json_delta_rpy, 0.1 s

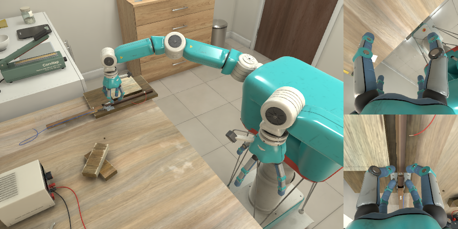R 572 -595 59, 5 0 -100, 70 71 4, 36, tips 0 -25 123, 24 0 123, 0 24 123, -25 0 123. L 418 149 255, 0 1 -100, 0 -100 -1, 126, tips 0 73 123, 73 0 123, 0 -73 123, -73 0 123. Camera 805 364 797, -37 -64 -67, -86 51 -1

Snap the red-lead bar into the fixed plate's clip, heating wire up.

{"right": {"position": {"x": 7.0, "y": -0.1, "z": 2.4}, "rotation": {"roll": 0.2, "pitch": -2.1, "yaw": 0.0}, "grip": 0.21, "middle": {"middle_x": 0.0, "middle_y": -1.0, "middle_z": 0.0}, "ring": {"ring_x": 1.0, "ring_y": 0.0, "ring_z": 0.0}}}
